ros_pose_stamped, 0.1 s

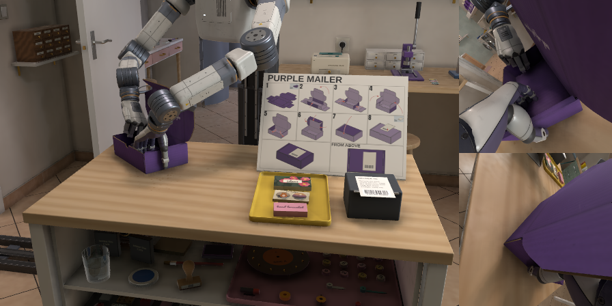R 534 22 25, 28 -14 -95, 10 99 -12, 9, tips 16 38 125, 23 62 124, 6 61 123, -10 44 55, -22 42 51. L 563 201 19, -7 2 -100, 8 100 2, 63, tips 15 -7 124, 21 -82 126, 4 -89 125, -12 -82 122, -28 -83 109. Base. Camera 1350 1331 541, -65 -68 -34, -72 70 -1
right_pose: {position: {x: 0.5342, y: 0.0221, z: 0.0255}, orientation: {x: 0.042, y: 0.987, z: -0.065, w: 0.144}}
right_gripper: {position: 0.0089}
right_thumb: {thumb_x: 0.0164, thumb_y: 0.0376, thumb_z: 0.1247}
right_index: {index_x: 0.0229, index_y: 0.0618, index_z: 0.1242}
right_middle: {middle_x: 0.0056, middle_y: 0.0614, middle_z: 0.1227}
right_ring: {ring_x: -0.0104, ring_y: 0.0436, ring_z: 0.0547}
right_little: {little_x: -0.0220, little_y: 0.0418, little_z: 0.0510}
left_pose: {position: {x: 0.5633, y: 0.2008, z: 0.0190}, orientation: {x: -0.042, y: -0.999, z: -0.010, w: 0.033}}
left_gripper: {position: 0.0633}
left_thumb: {thumb_x: 0.0146, thumb_y: -0.0074, thumb_z: 0.1241}
left_index: {index_x: 0.0209, index_y: -0.0825, index_z: 0.1256}
left_middle: {middle_x: 0.0040, middle_y: -0.0888, middle_z: 0.1248}
left_ring: {ring_x: -0.0124, ring_y: -0.0816, ring_z: 0.1216}
left_little: {little_x: -0.0278, little_y: -0.0833, little_z: 0.1088}
base: {forward: 0.0000, left: 0.0000, turn_left: 0.000}

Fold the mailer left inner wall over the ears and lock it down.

right_pose: {position: {x: 0.5234, y: 0.0126, z: -0.0057}, orientation: {x: 0.046, y: 0.989, z: -0.061, w: 0.125}}
right_gripper: {position: 0.0000}
right_thumb: {thumb_x: 0.0175, thumb_y: 0.0537, thumb_z: 0.1190}
right_index: {index_x: 0.0222, index_y: 0.0615, index_z: 0.1239}
right_middle: {middle_x: 0.0057, middle_y: 0.0612, middle_z: 0.1227}
right_ring: {ring_x: -0.0104, ring_y: 0.0432, ring_z: 0.0557}
right_little: {little_x: -0.0211, little_y: 0.0410, little_z: 0.0517}
left_pose: {position: {x: 0.5612, y: 0.1987, z: 0.0170}, orientation: {x: -0.042, y: -0.998, z: -0.013, w: 0.035}}
left_gripper: {position: 0.0486}
left_thumb: {thumb_x: 0.0152, thumb_y: -0.0132, thumb_z: 0.1247}
left_index: {index_x: 0.0214, index_y: -0.0820, index_z: 0.1252}
left_middle: {middle_x: 0.0041, middle_y: -0.0888, middle_z: 0.1255}
left_ring: {ring_x: -0.0125, ring_y: -0.0815, ring_z: 0.1216}
left_little: {little_x: -0.0280, little_y: -0.0833, little_z: 0.1087}
base: {forward: -0.0001, left: 0.0001, turn_left: 0.000}
